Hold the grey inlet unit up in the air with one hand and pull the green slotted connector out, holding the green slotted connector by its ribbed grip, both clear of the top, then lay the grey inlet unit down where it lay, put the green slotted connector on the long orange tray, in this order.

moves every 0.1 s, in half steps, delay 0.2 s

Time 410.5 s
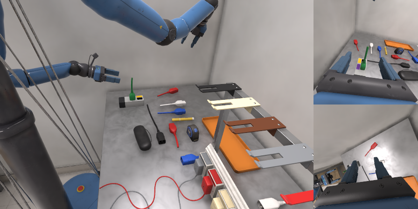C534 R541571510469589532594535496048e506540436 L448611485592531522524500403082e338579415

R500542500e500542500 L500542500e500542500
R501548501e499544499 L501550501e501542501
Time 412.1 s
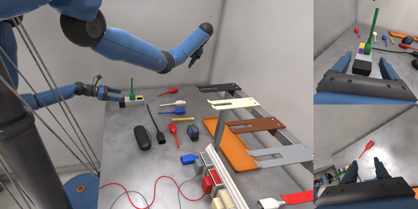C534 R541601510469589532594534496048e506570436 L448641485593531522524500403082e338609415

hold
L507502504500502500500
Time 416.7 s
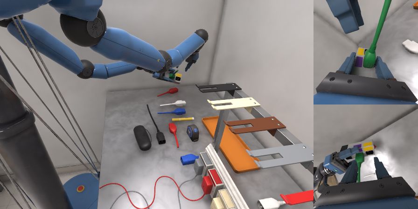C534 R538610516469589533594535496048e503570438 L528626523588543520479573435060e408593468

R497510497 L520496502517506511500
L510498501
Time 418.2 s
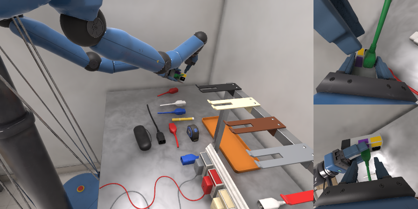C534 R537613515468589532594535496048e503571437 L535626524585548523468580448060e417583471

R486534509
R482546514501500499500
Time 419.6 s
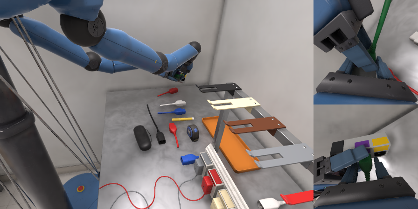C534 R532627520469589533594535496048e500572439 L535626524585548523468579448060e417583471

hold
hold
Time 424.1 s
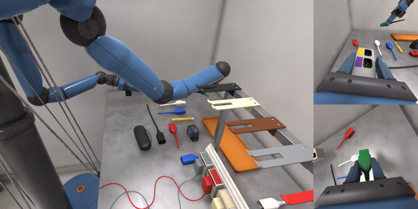C534 R561629477477580555597525504034e505591408 L473633497594531517514510402060e357614435

R528514455510504492500 L485546486
R528514455510504492500 L496536496
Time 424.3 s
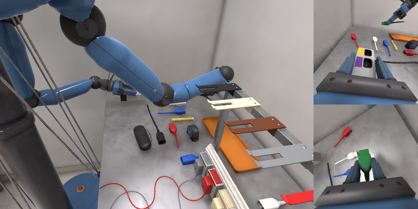C534 R565631472479579558597523504034e505592405 L467638491593531518519502402060e351614430

R526514454510504492500 L500522500
R525512452510504492500 L500512500500498500523
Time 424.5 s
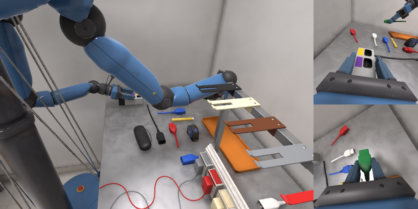C534 R568633467482577561598520503034e505593401 L465644489593532518519500402060e350613428

R523512451508504491500
R522512449508504491500 L499504499
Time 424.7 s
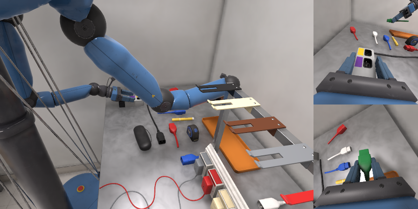C534 R571635462485575564598517503034e504594398 L465647489593532518519500402060e350613429

R522512452509504490500
R522514452511504491500
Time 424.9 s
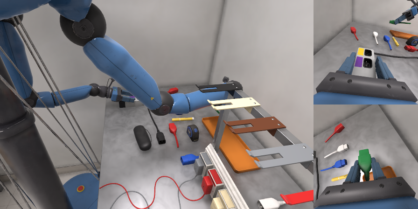C534 R574636457488574567599514502034e504596395 L465647490593531519520500402060e350613429

R520516451508506491500
R519518452508506491500 L497498500
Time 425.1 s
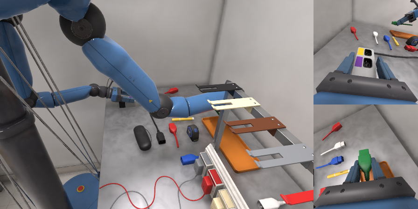C534 R576637451492571570599510501034e503597392 L465647489593531519520500402072e350613429

R516524455508504491500 L486494498
R515532460508504491500 L471488493
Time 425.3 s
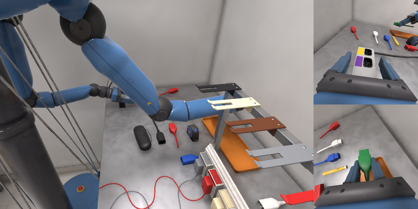C534 R579639446496569572600507499034e502598389 L465647489593532518520499402083e350613429

R510542471505502494500 L453478489
R505548483503502497500 L440470489
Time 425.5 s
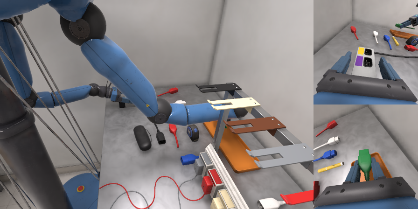C534 R581642441499567575600504498034e502598386 L464647489593532518520499402083e349613428

R504542493500502497500 L434462489
R501536499 L439460490
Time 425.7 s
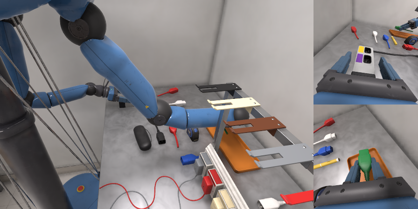C534 R582647437501565576600501497034e502598385 L459645488593532518520500402083e346612424

R500524500 L454468491
R500514500500500500500 L470476494
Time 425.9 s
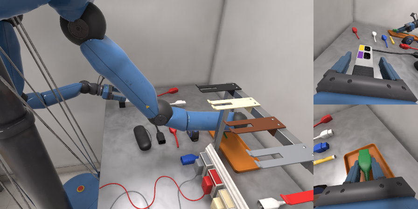C534 R582652436503564576600500496034e503598384 L452641487593532518520500402083e342611419

L486486498
hold
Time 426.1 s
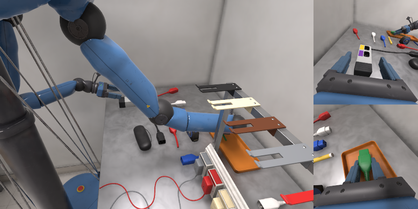C534 R582655436503565576600500496034e503597385 L446637486593532518520500402083e340609414

hold
hold
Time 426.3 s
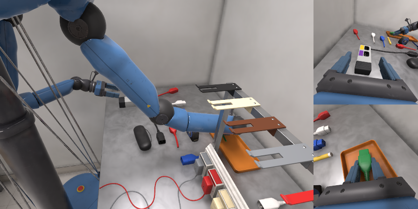C534 R582656436503564576600500496034e504597385 L444635485593532518520500402083e340609412

hold
R499500499500500500514
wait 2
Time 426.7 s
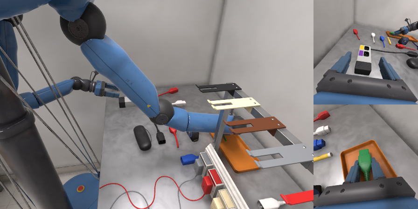C534 R582656436503565576600500496034e504597385 L444635485593532518520500402083e340609412

hold
hold
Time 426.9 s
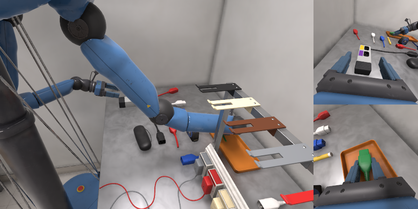C534 R582656436503565576600500496041e504597385 L444635485593532518520500402083e340609412

hold
R500488500
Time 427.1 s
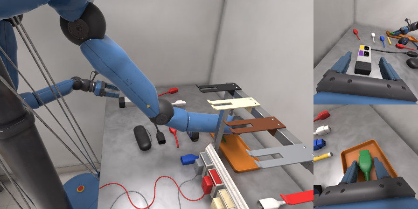C534 R582656436503565576600500496048e504597384 L444635485593532518520500402083e340609412

R500470500
R500448500
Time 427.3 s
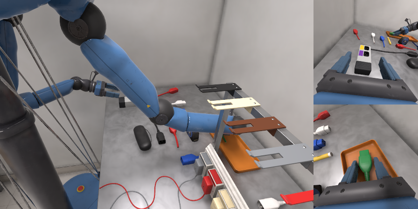C534 R582656436503565576600500496048e504597384 L444635485593532518520500402083e340609412

R499426501
R499424501
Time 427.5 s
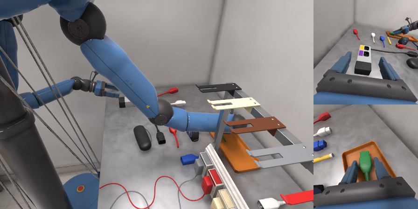C534 R582653436503565576600500496048e503598384 L444635485593532518520500402083e340609412

R500438500
R500462500
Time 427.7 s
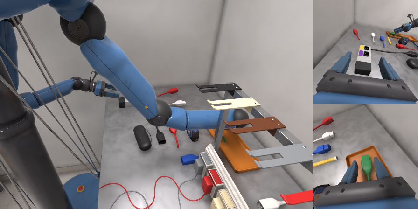C534 R582645436503565576600500496048e501599384 L444635485593532518520500402083e340609412

R500484500
hold
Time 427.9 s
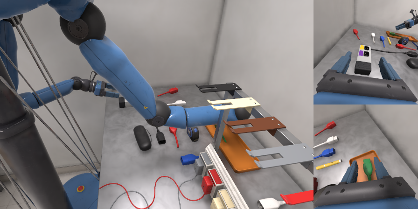C534 R582638436503565576600500496048e501599384 L444635485593532518520500402083e340609412

hold
hold
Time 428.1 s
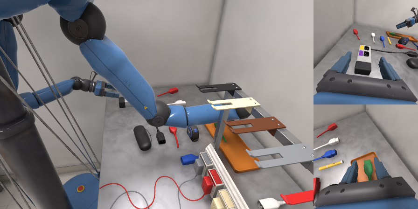C534 R582636436503565576600500496048e501599384 L444635485593532518520500402083e340609412

hold
hold
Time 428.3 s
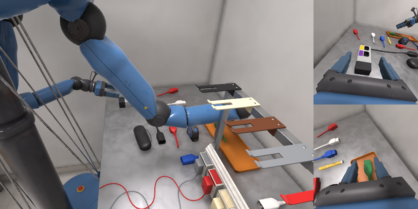C534 R582636436503565576600500496048e501599384 L444635485593532518520500402083e340609412

hold
hold
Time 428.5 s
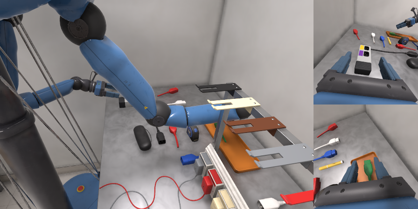C534 R582636436503565576600500496048e501599384 L444635485593532518520500402083e340609412

hold
hold
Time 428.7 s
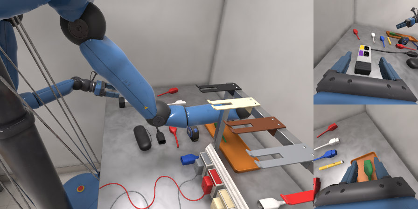C534 R582636436503565576600500496048e501599384 L444635485593532518520500402083e340609412

hold
hold
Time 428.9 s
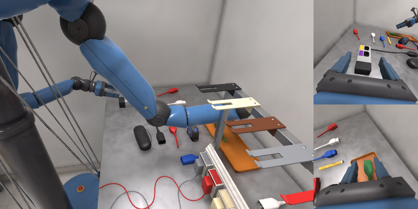C534 R582636436503565576600500496048e501599384 L444635485593532518520500402083e340609412

done
